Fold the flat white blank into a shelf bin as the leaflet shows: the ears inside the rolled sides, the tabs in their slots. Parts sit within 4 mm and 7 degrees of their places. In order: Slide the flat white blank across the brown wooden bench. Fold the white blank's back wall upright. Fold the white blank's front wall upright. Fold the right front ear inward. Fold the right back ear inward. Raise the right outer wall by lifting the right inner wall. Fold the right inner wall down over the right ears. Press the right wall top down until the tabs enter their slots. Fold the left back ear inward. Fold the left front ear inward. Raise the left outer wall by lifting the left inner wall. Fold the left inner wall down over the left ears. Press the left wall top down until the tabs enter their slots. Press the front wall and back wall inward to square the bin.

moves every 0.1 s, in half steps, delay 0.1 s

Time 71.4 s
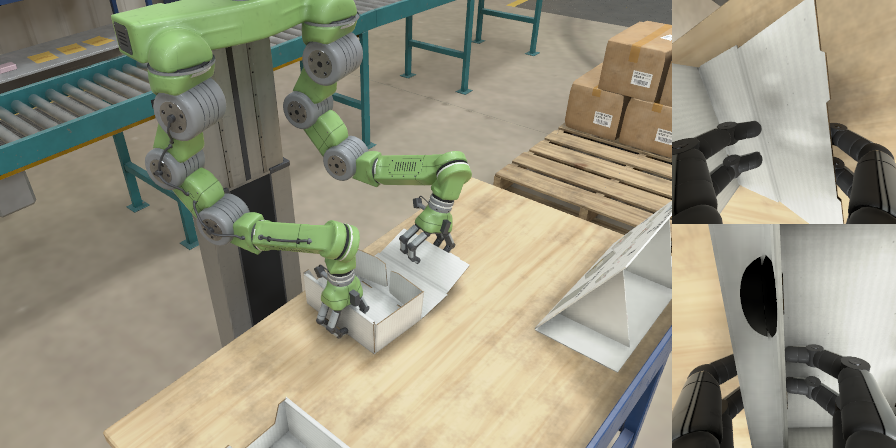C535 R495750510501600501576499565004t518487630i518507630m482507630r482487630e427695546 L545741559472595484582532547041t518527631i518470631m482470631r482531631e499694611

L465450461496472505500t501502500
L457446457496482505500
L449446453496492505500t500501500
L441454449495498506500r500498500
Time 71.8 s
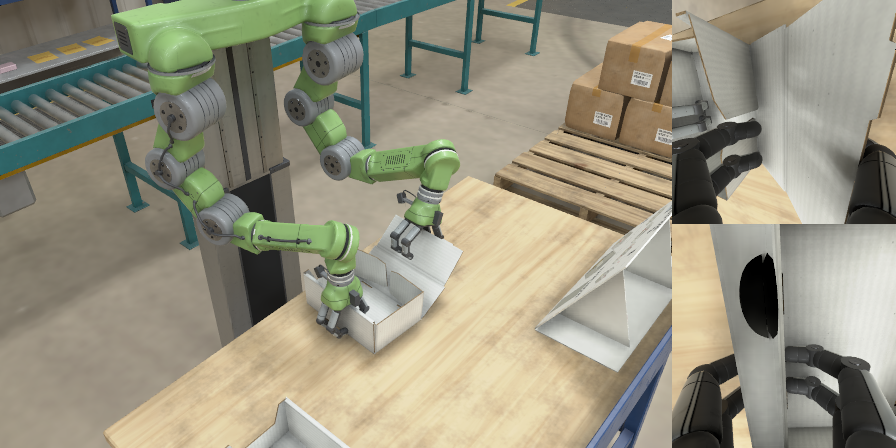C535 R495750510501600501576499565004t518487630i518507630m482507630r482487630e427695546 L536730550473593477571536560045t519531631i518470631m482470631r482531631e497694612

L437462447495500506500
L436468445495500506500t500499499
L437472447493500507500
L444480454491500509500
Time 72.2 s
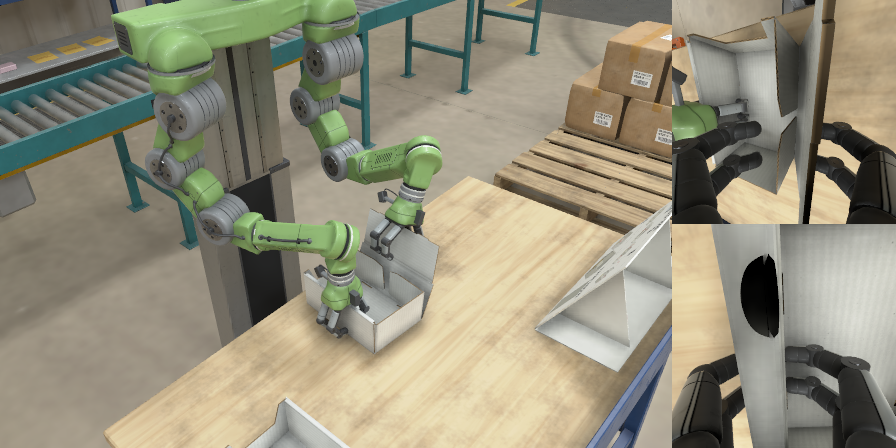C535 R495750510500600500576500565004t518487630i518507630m482507630r482487630e427695546 L521721537469591473569541559044t519530630i518470631m482470631r482531631e498696610

L454488464493500507500t499500500
L473494480
L496496495
L525488504503500498500
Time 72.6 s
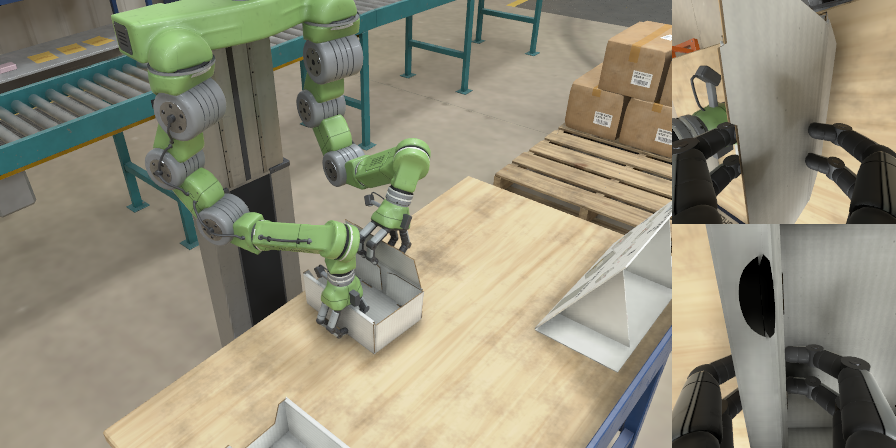C535 R495750510501600500576499565004t518487630i518507630m482507630r482487630e427695546 L515719532466589471568545558045t518531630i518470631m482470631r482531631e499697608

L553478511509500491500r500498499
L576474517514500485500r500498499
L592474522516500481500
L599476525516500481500
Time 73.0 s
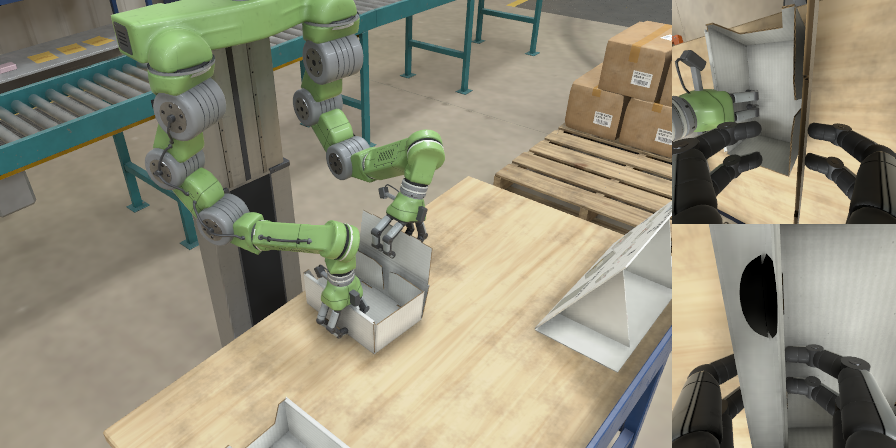C535 R495750510500600500576499565004t518487630i518507630m482507630r482487630e427695546 L528715534473594477571535561045t518530630i518470631m482469631r482530630e502690605

L600480526515500479500
L598488530515500479500
L594496538513500483500r500500501
Re500504500 L589500555509500489500r500501500e521464502
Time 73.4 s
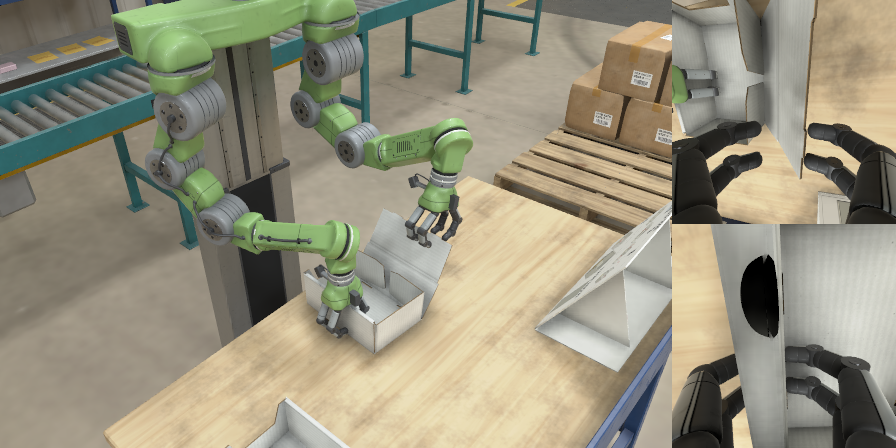C535 R495750510500600500576500565004t518487630i518507630m482507630r482487630e427695546 L550712540485598488574519564045t518530630i518470631m482469631r482529630e508679600

L581504565e521476509
Re500506500 L569504561502500496500r500501500e519490509
L553506550
L531502529
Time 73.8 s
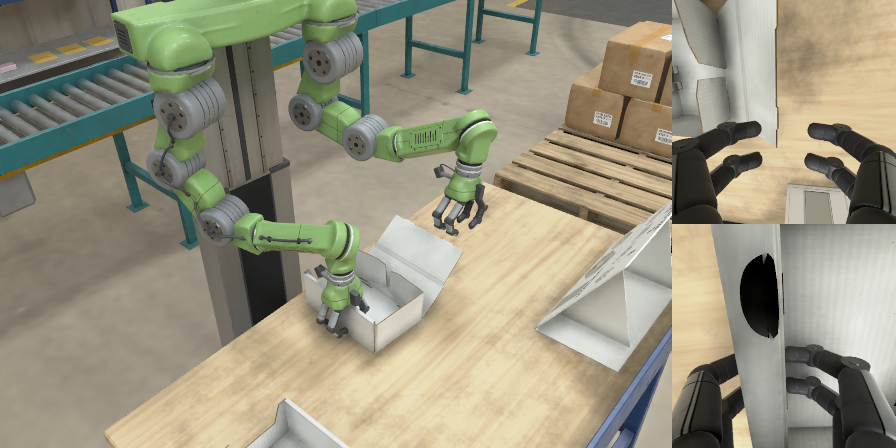C535 R495750510500600500576500565004t518487630i518507630m482507630r482487630e427696546 L566713553489599490575515564045t518530630i518470631m482469631r482530630e513674601

Ri500480487
hold
L497498500
L498500504
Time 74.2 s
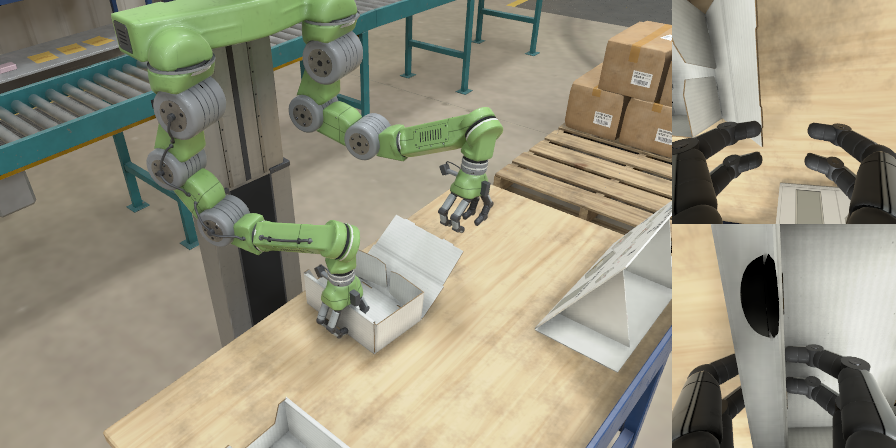C535 R495750510500600500576500565004t518487630i518507630m482507630r482487630e427696546 L569713555489599491575514565045t518530630i518470631m482469631r482530630e514674601

L500514524496498505500
L501532549490496510500
L496552562488498514500
L490568564488500514500
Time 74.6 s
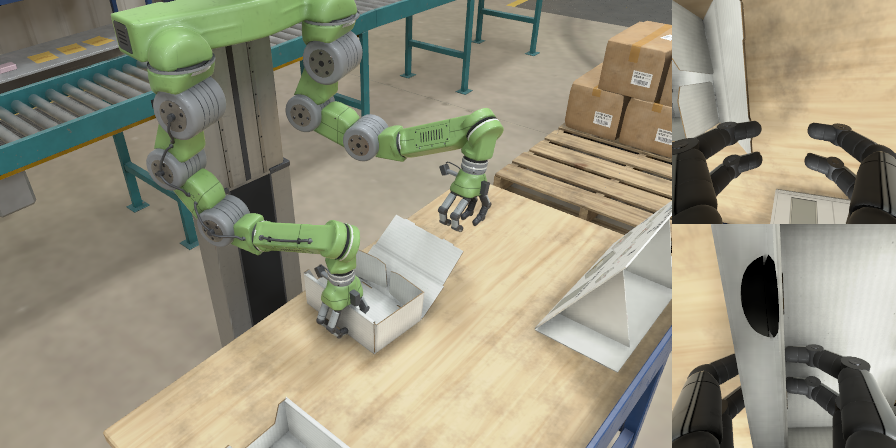C535 R495750510500600500576500566004t518487630i518507630m482507630r482487630e427696546 L569718562485598486573521565045t518530630i518470631m482469631r482530630e513676604

L477582551488500514500
L465588533491500511500
L453580509493500507500
L442562488495500506500
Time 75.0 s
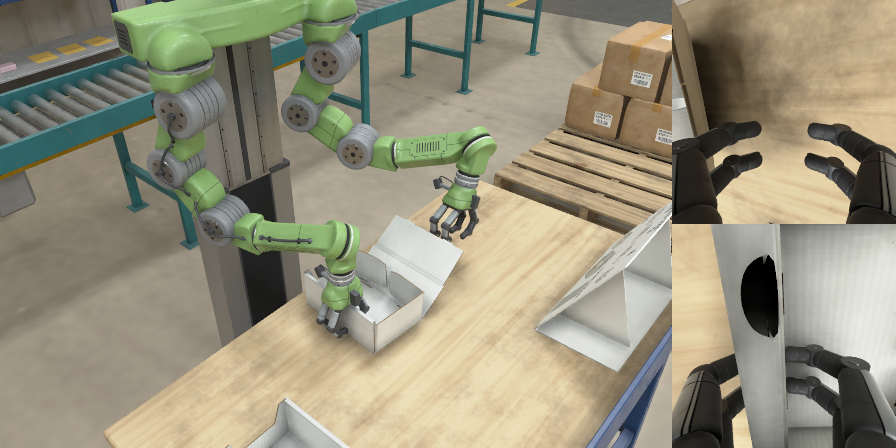C535 R495750510500600500576500565004t518487630i518507630m482507630r482487630e427696546 L561738570474594477570534562045t518530630i518470631m482469631r482530630e505687611

L430530461
L426498442
L428474438
L435460444
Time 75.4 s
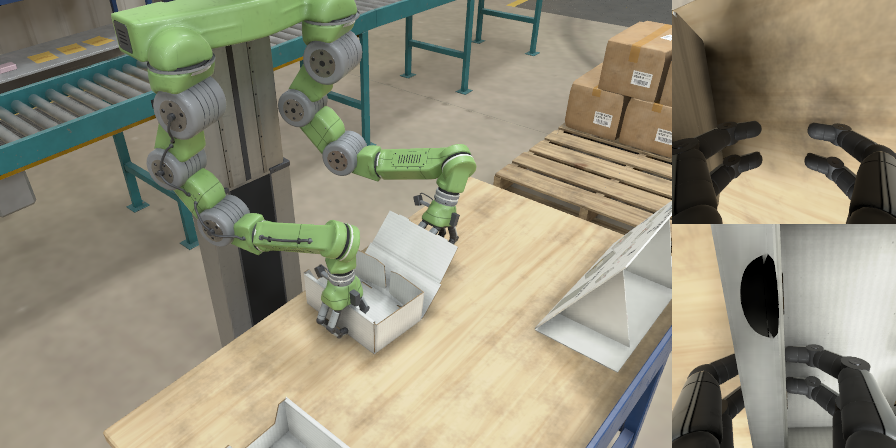C535 R495750510500600500576500566004t518487630i518507630m482507630r482487630e427696546 L548741562473594477570535562045t518530630i518470631m482470631r482530630e499691612

L442452450
L446452453e496502501
Re498496501 L444462449
L443472448
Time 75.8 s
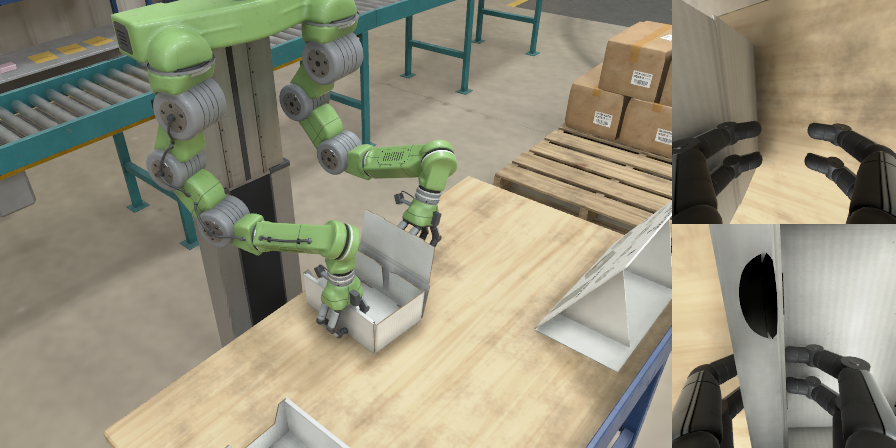C535 R495750510500600500576500566004t518487630i518507630m482507630r482487630e427696546 L534730549474594477570535562045t518530630i518470631m482470631r482530630e495691614

L447478454
L454486464
L462484468
L466486473i500498500
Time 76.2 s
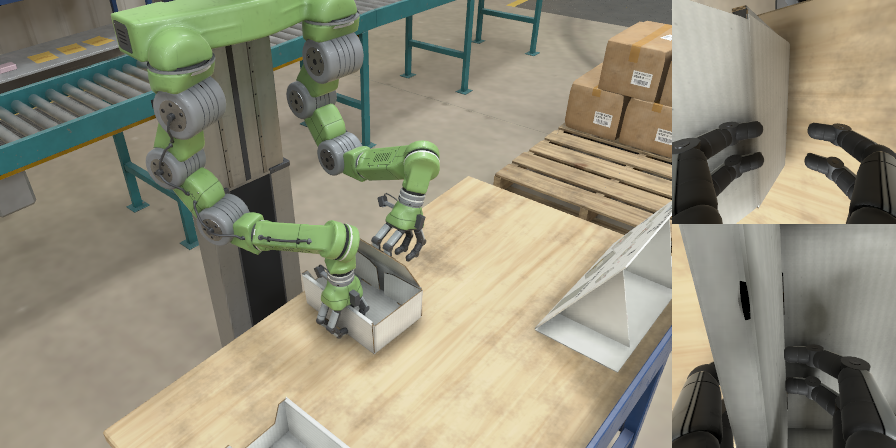C535 R495750510501600501576499565004t518486630i518507629m482507629r482486630e427695546 L524726540473593476570536562043t518530630i518472630m482472630r482530630e496691612

Ri499481488m499479483r499526480 L469496473i500497501m500497501
L469508473500500500500i500496501
Ri499481490m499479484r499526480 L472520478502500499500m500494502
L476532483505500496500i500489505m500490505
